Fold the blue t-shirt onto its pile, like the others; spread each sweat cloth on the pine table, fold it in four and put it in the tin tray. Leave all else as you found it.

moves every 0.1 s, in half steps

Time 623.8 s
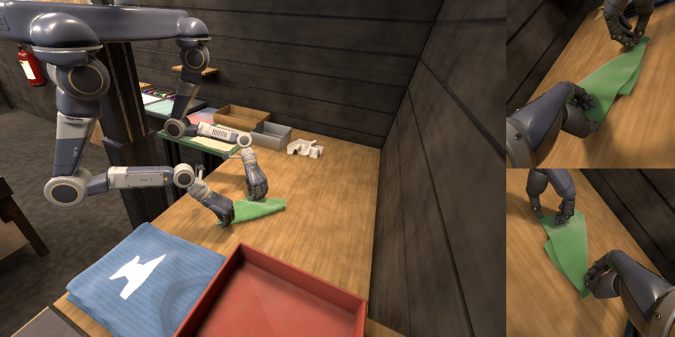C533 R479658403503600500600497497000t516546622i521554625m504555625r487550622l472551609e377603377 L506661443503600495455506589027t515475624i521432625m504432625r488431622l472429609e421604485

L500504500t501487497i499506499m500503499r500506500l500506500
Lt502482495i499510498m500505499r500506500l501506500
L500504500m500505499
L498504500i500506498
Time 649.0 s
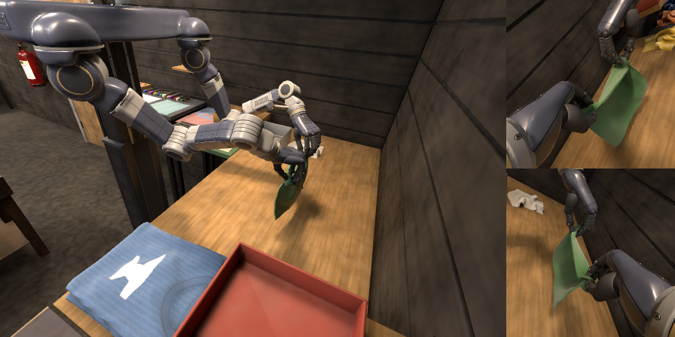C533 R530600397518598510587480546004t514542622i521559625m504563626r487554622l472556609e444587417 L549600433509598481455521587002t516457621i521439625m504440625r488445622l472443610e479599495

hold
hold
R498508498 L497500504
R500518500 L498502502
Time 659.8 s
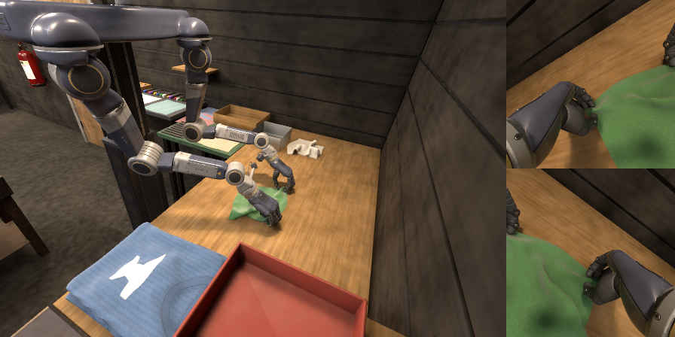C533 R521661413510599512593495463014t517539620i521564623m504570624r487570622l472571609e413603416 L538661458500599485405505532014t517461621i521434624m504430624r487430622l472428609e438607488

R487502502498500498500t500505499i500495500m500494500r500495500l501495500 L489500502500500498500t500494499i500506499m500506500r500505500l500505500
R489500502t500504499i500495499m500494500r500495500l500495500 L490500500t500495499i500506499m500505500r500504500l500505500
R491502502t500505499i500495499m500494500r500495500l500495500 L492500500t500495499m500504500r500503500
R492502500500500500500t500505499m500495499r500496500l500496500 L493500503498500498500t500495499i500506499m500505500r500504500l500504500
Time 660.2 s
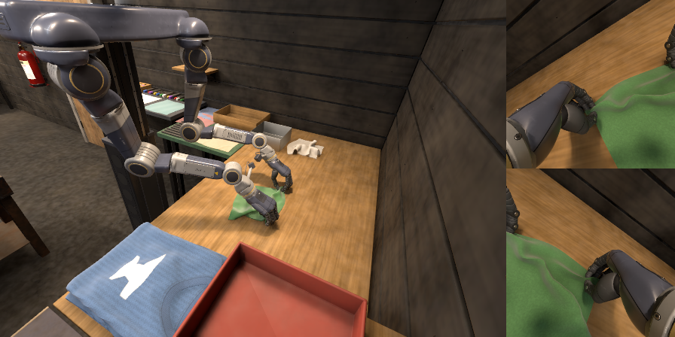C533 R519661414511599511593494463005t517542620i521560623m504565624r487563622l472565609e411603415 L537661459501599485405506532006t517458620i521438624m504435624r487436622l472434609e436607487

R492502500t500505499i499495499m500496499r500497500l500497500 L493500503t500494498m500505499
R489502502500500498500t500506498i499494498m500495499r500497500l500497500 L491500502t500494498i500506499m500505499r500503500l500503500
R489502502498500498500 L489500502500500498500t499493497i500507498m500505499r500503500l501503500
R489502502498500498500t500507498i500493498m500495499r500498500l500498500 L490500500t499492497
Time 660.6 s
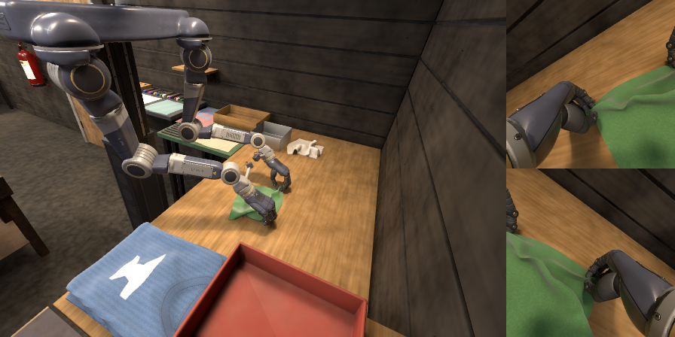C533 R518661414512599510593492463003t517543620i520560624m504563624r487560622l472561609e409604414 L536661459503599485405508532004t518458621i521440624m504438624r488440622l472438609e433607486

R489502502498500498500r500498500 L492500500498500498500
R491502502498500498500 L493500503499500496500i499507498r500501500l500501500
R492502500500500498500t500507497i500492498m500495499r500498500l500499500 L493500503t499492497m500504499
R494502501500500498500t500508497 Ll500501500
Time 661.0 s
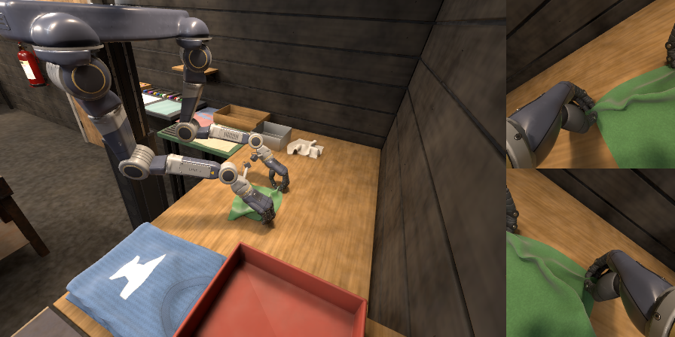C533 R517661414514599509592490463003t517543621i521560624m504562625r487558622l472560609e407605413 L534661460505599484406510532003t518457621i520440624m504439624r488442621l473440609e431606485

Rl500499500 Lt499491497i500508498r500501500
Ri499491497m500494498r500499500l500499500 L498500500498500500500m501504499l500501500
Rt500509497l500499500 Lr500501500l500501500
Rr500499500 Lt499490496i500509497r500501500l500501500
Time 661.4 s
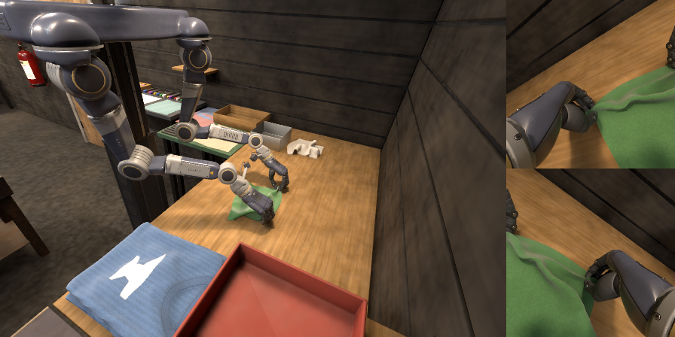C533 R517661414515598509592489463002t517543621i521560625m503561625r487557622l472559609e407605413 L534661460505598483406510532002t518457621i521440625m504440624r488443621l473441609e431606485

R496502499i500491497l500499500 Lm500504499l500501500
Rr500499500
Rt500509496
Lr500501500
hold
Ll500501500
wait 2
R496494499502498502500 L498492500502500502500
